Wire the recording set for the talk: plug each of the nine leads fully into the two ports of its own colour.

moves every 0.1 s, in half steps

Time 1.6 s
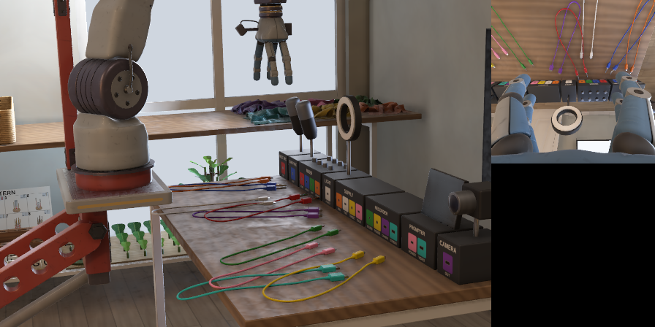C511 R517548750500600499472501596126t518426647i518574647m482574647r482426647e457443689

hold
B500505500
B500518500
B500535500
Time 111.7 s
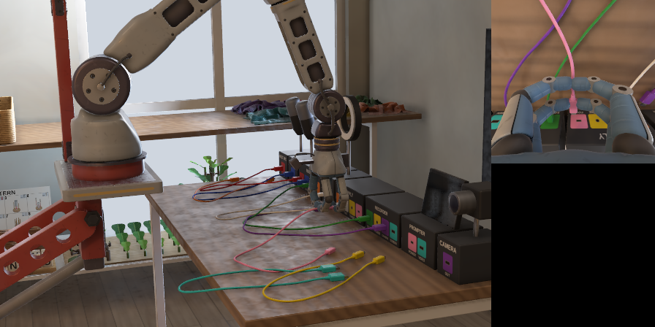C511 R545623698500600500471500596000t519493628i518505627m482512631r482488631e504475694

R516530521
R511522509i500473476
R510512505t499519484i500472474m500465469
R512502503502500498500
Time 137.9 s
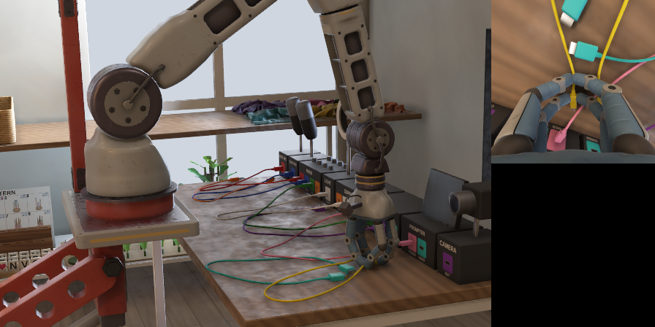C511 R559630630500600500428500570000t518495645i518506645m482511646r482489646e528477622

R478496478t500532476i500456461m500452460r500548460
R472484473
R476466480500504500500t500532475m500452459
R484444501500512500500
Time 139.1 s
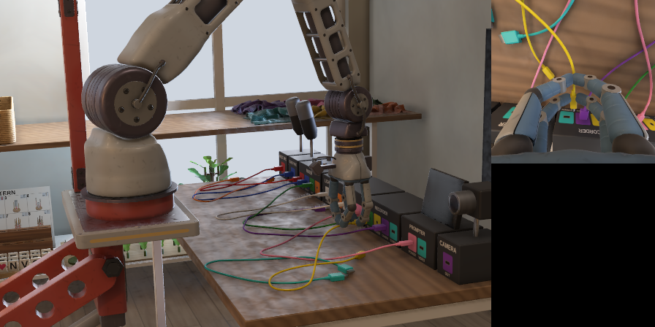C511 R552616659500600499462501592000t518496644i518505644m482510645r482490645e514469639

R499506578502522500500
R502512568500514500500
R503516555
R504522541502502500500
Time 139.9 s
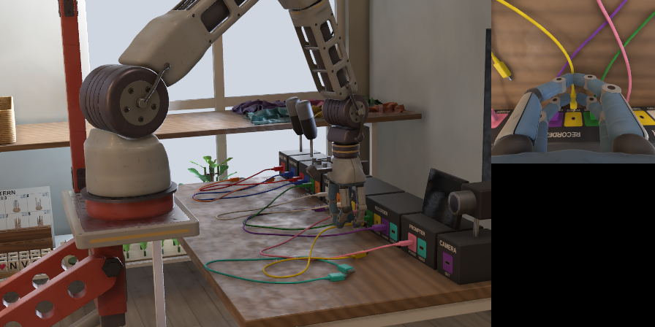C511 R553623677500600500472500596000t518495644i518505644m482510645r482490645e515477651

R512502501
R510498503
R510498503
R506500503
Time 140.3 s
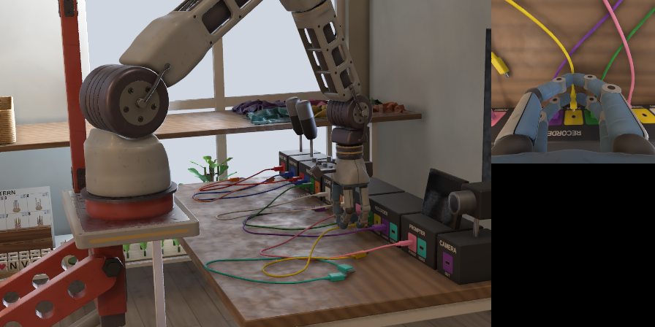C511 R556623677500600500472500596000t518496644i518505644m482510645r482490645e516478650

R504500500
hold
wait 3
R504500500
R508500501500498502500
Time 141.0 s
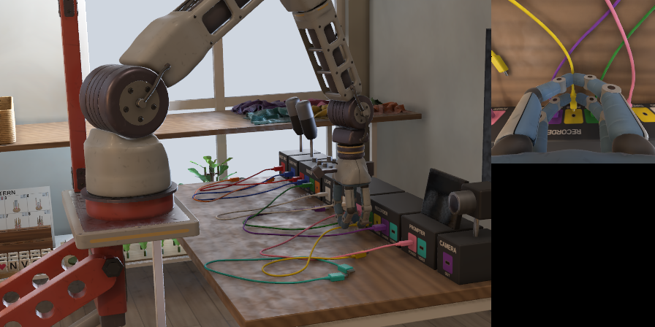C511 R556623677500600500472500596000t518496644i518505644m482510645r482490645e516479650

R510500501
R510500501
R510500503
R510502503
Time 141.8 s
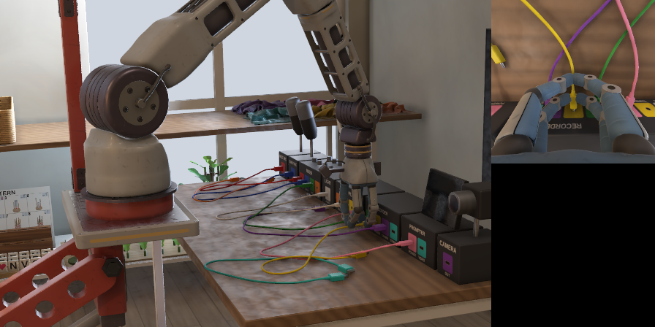C511 R560624678499600499471500596000t518496644i518505644m482510645r482490645e518481650

R514498503
R516498505
R518498506500500498500
R521498508
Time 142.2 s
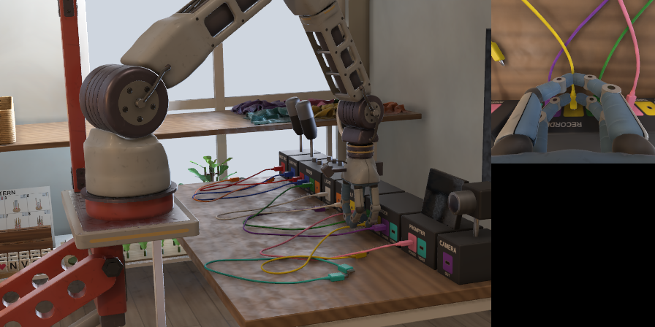C511 R561624678499600499471500596000t518496644i518505644m482510645r482490645e518481650

R520498506
R521500508
R521500508
R500500500500500500500
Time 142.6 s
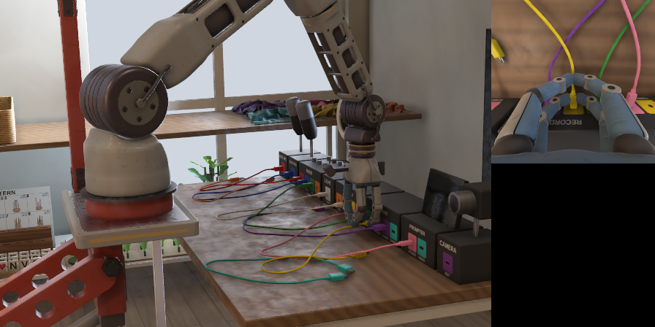C511 R562624678498600498471501596000t519496644i518505644m482510645r482490645e519482651

R500500500500500498500
hold
hold
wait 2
R502500500502500498500t500531477i500458463r500547461
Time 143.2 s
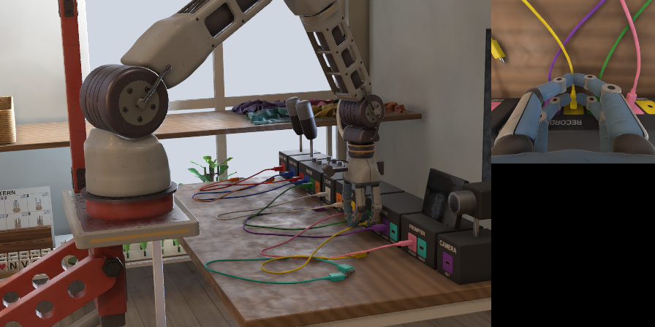C511 R562623678499600499471501596000t518496644i518505644m482510645r482490645e518481651

R500500500t500523484i500467475m500461473r500538473
Rt500504497i500489494m500484492r500516492
R502500500t500490502i500508502m500503500r500497500
Rt500489503i500511503m500505501r500495501
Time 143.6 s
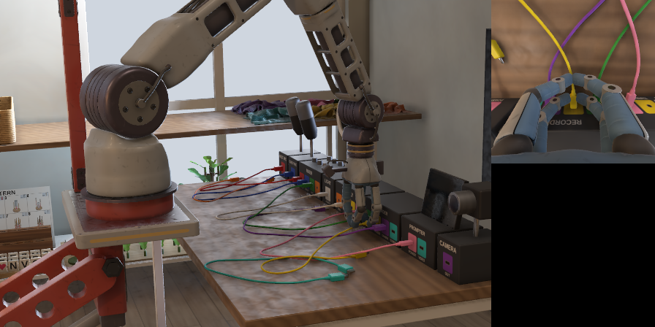C511 R562623678499600499471500596000t518493644i518505644m482512646r482489646e518481650

Rt500489503m500505501r500495501
Rt500495501m500504501r500495501
Rt500499500m500502500r500498501
Ri500501500m500499500r500498501
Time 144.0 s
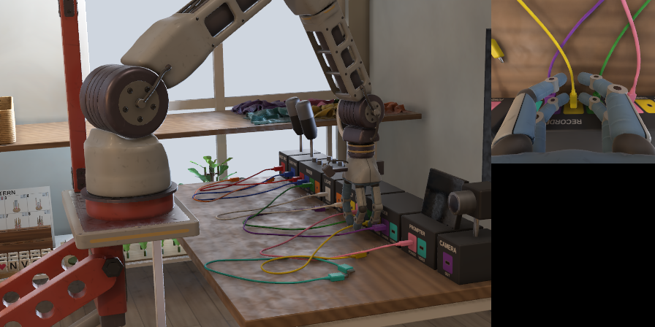C511 R562623678499600499471500596016t518484647i518515647m482517647r482485646e518481650

R494492497m500499500r500498501
R485478491
R475468472500498500500t500497500i500504500m500503500r500495500
R467468441500490500500r500497500
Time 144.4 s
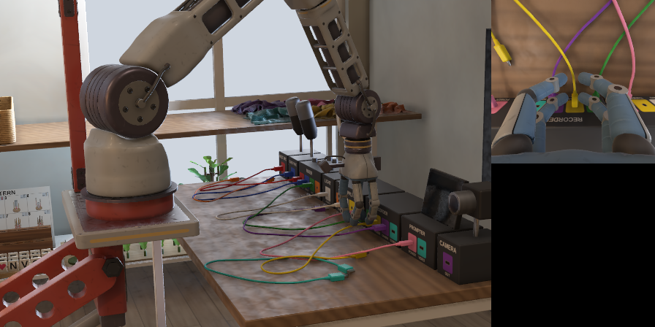C511 R559620676500600499471500596016t518484647i518516647m482516647r482483647e516477648

R468476411500484500500i500503500
R472486391500478500500
R476498387500478500500
R478504392502478498500
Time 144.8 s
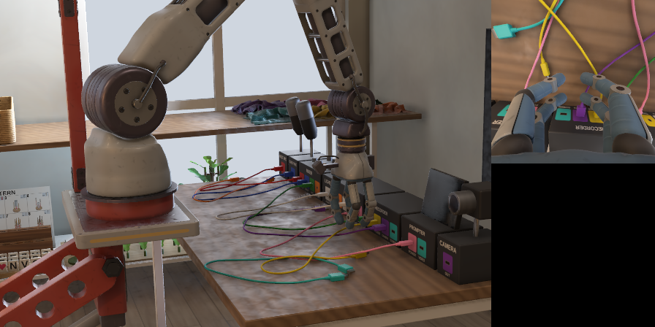C511 R553616656500600500458500591022t518481647i518519647m482519647r482481647e515469637

R480514410500482498500
R486522430
R492530457498496500500
R496528478500498500500
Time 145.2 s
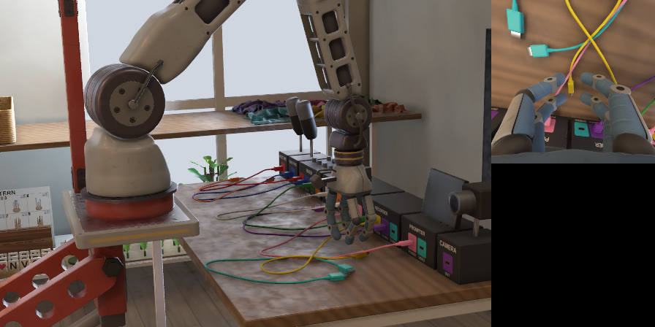C511 R551620642501600501451500587022t518481647i518519647m482519647r482481647e518469630

R499522494
hold
hold
hold
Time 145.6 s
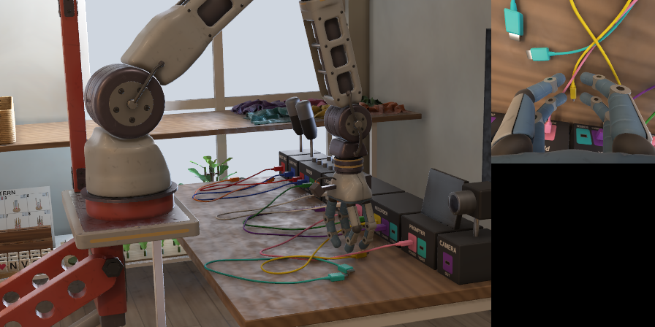C511 R550623641501600501450500587022t518481647i518519647m482519647r482481647e520471630

hold
R521500516500500502500
R541500530
R549500535
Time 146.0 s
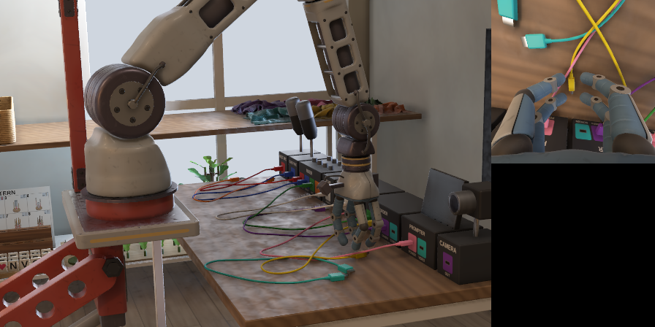C511 R555623645500600501450499587022t518481647i518519647m482519647r482481647e521472631

R538500526
R523506516
R509514507
R500516500
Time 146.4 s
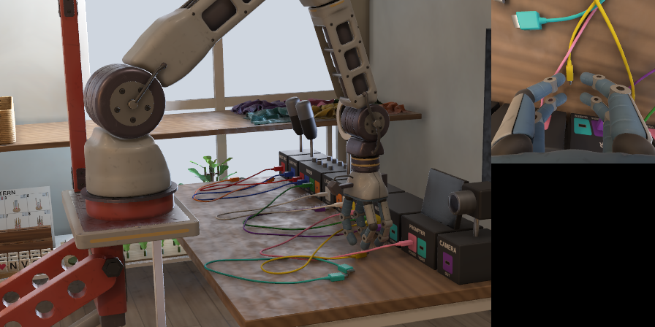C511 R559625647500600501450499587022t518481647i518519647m482519647r482481647e522475633

R500514498
R502506496
R505504494
R503508494
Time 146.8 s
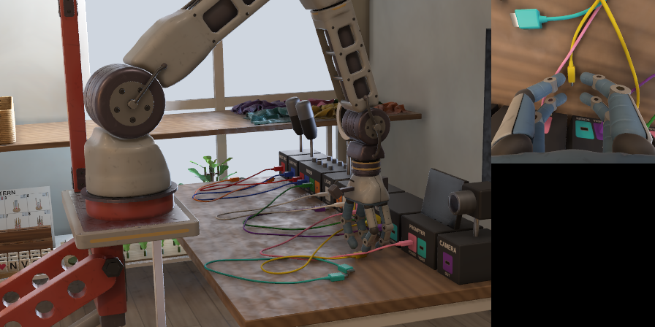C511 R560626647500600501450499587022t518481647i518519647m482519647r482481647e524476633

R500516498
R500518500498500500500
R498514498
R481508488
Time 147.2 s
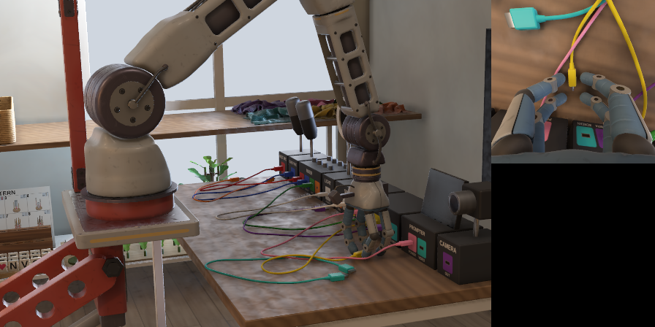C511 R559629646500600500450500587022t518481647i518519647m482519647r482481647e525479633

R464504479
R456502476
R460502476
R464502479
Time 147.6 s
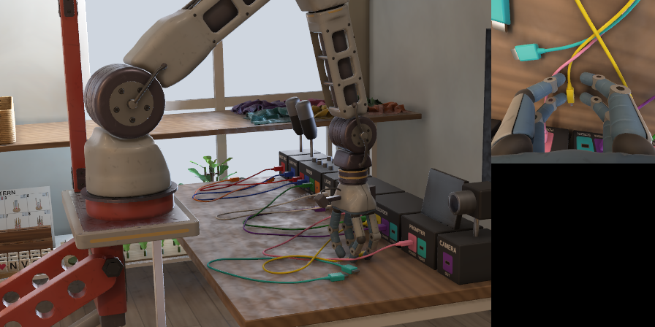C511 R551629642500600500450500587021t518481647i518518647m482519647r482481647e524476632

R471502483
R488502495t501500500i500501500
R504502502
R508502505t500502500i500499500m500498500r500502500
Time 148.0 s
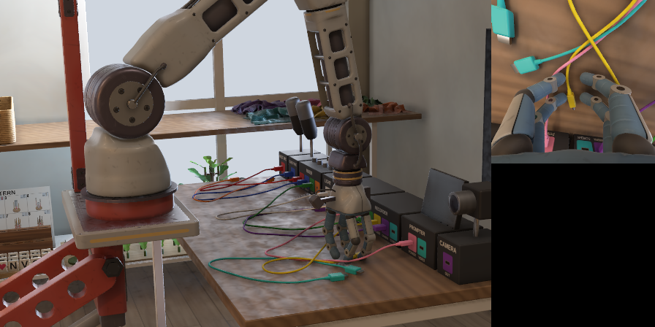C511 R550629640500600500450500587021t519481647i518519646m482519647r482482647e523475631

Rt500505500i500495500m500495500r500505500
hold
Rt500505500i500495500m500495500r500505500
Rt500505500i500495500m500495500r500506500
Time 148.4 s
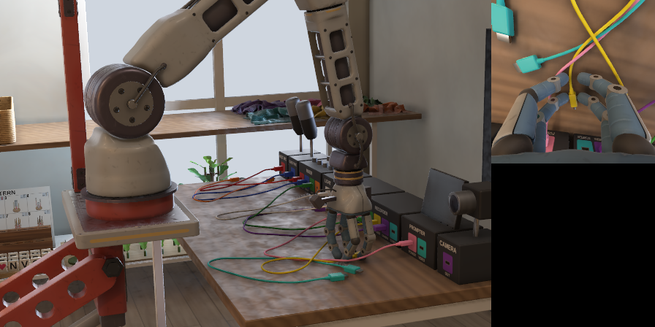C511 R550629641500600500450500587011t519487647i518514646m482514647r482485647e523476631

Rt500506497i500491496m500490496r500510496
Rt500521489i500470484m500470483r500531483
Rt500531480i500458469m500456468r500544468
Rt500527484i500464475m500459472r500541472
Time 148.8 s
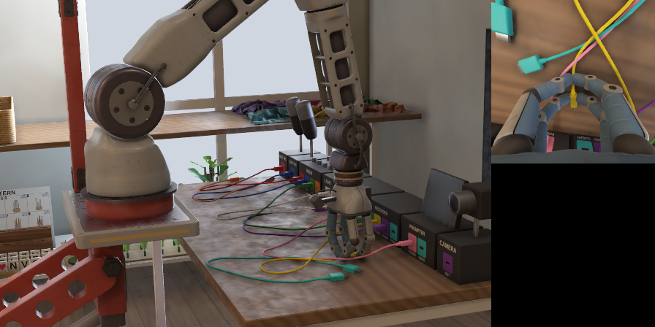C511 R550630641500600500450500587000t519494644i518505643m482511645r482490645e524476631

Rt500523486i500468478m500461474r500538474
Rt500520488i500472482m500464478r500535478
R500502500t500519489i500474483m500466480r500533480
Rt500517491i500475485m500468482r500531482
Ri500477486m500469483r500530483
Rt500516492i500478487m500470484r500529484
Rt500515492i500479488m500471485r500528485
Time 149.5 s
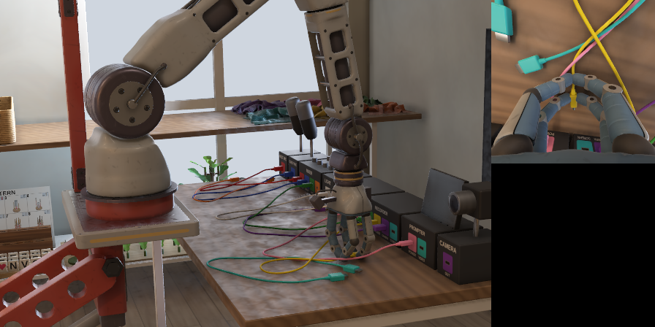C511 R550630641500600500450500587000t519494644i518505644m482511646r482489646e524476631

Rt500514493i500480489m500473486r500527486
Rt500513493i500481490m500474487r500525487
R500490500t500521487i500470480m500463477r500536477
R500472502t500531477i500459465m500452461r500547461
R499452514500502500500i500458463m500451459r500548459
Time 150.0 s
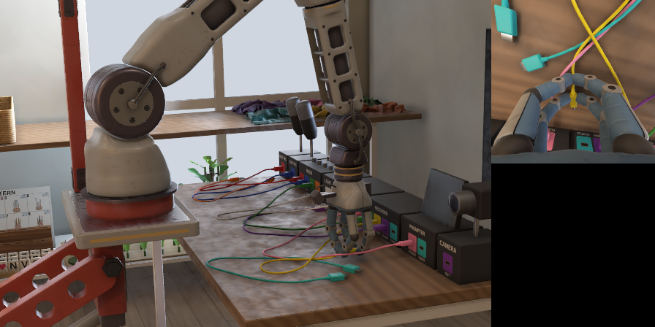C511 R550627641500600500450500587000t519494644i518505644m482511646r482489646e522474631

R497438534t500532476
R492442564500504500500
R487462593500510500500
R486486611500514502500
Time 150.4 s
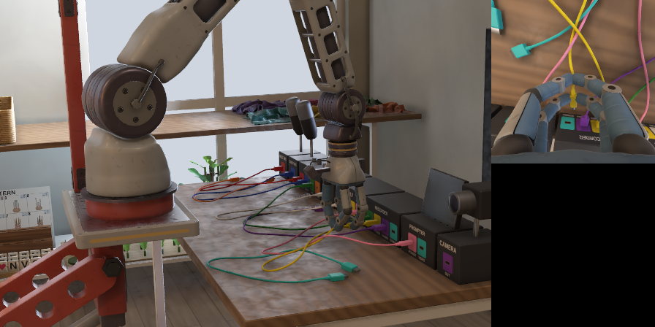C511 R548617655500600500455500589000t519495644i518505644m482510646r482490645e514467636

R487496617502514502500
R487500619502514500500
R485498619502514500500
R485500619500514500500
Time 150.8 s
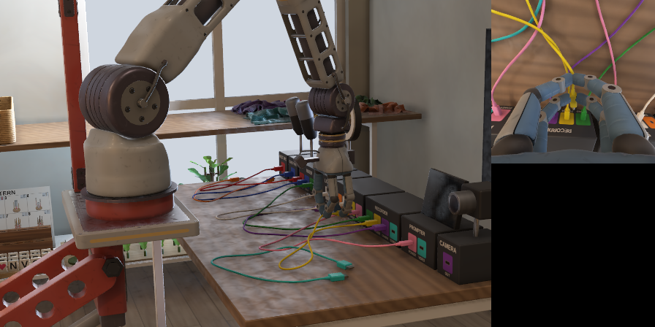C511 R546616676500600500463500593000t519495644i518505644m482510646r482490645e509470649

R487500619500514500500
R487502615502512500500
R490504608502510500500
R494512592502508500500
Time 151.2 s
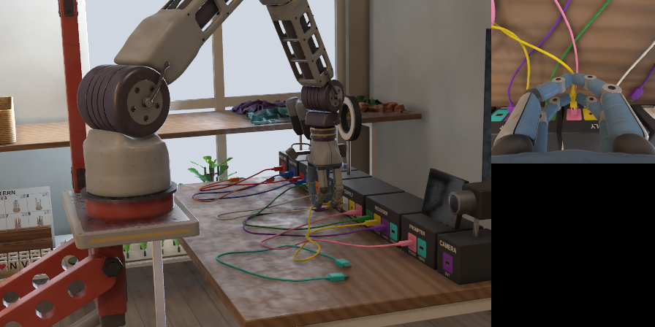C511 R543617701500600500471500596000t519495644i518505644m482510646r482490645e504476661

R497522572
R502530546
R506530525
R509522509
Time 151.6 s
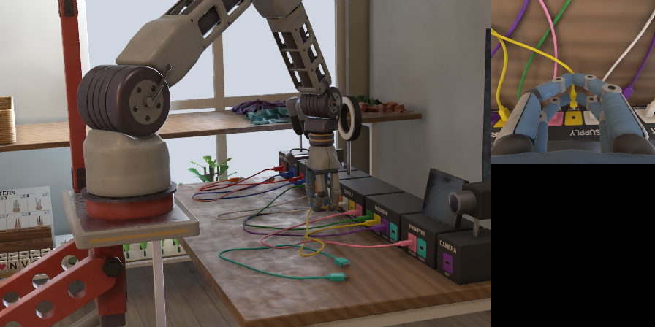C511 R544623710500600500472500596000t519495644i518505644m482510646r482490645e505483668

R512512503
R512502503
R510500503
R508500501
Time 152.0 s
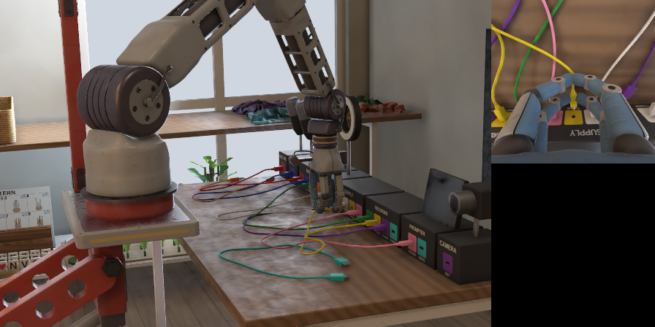C511 R546623710500600500473500596000t519495644i518505644m482510645r482490645e506485668

R506500501
hold
hold
R500500502
hold
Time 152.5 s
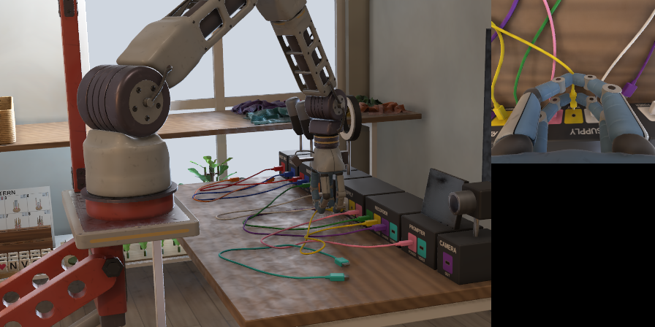C511 R546623711500600500473500596000t519495644i518505644m482510645r482490645e506485668

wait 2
R502500500
R508500501500500498500
R512500503500500496500
R512500503
